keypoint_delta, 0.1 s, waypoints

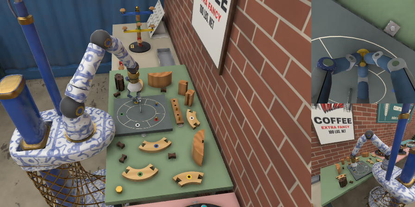R -147 1016 1180, 0 100 0, 99 0 12, 6, tips 0 -12 146, 9 5 146, -10 5 146. Base. Camera 1068, -1 67 74, 100 2 0

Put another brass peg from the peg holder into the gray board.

R500509500507499500494499499t500514492i482490489m517489489 B500500500
